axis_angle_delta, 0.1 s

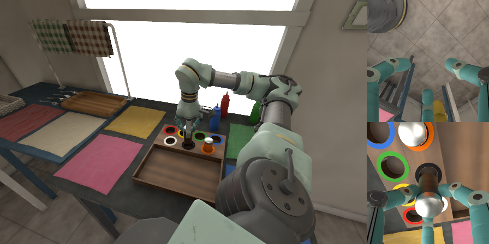R 323 -464 116, 0 0 -100, 44 90 0, 32, tips 0 -23 146, 22 13 146, -21 12 146. L 419 301 199, 0 0 -100, 0 100 0, 58, tips 0 37 146, 32 -19 147, -32 -19 147. Base. Head -55 38. Camera 73 -71 525, 45 -65 -62, -82 -57 0

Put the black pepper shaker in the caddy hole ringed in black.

right position: -0.2 0.2 -0.9; rotation: 0.51 0.41 0.76 0.5; gripper: 1.7; thumb: 0.0 1.2 -0.5; index: -1.6 -1.0 -0.8; middle: 1.5 -0.9 -0.7
left position: 0.0 0.0 0.0; gripper: 5.8; thumb: 0.0 0.0 0.0; index: 0.0 0.0 0.0; middle: 0.0 0.0 0.0
base: 0.0 0.0 0.0
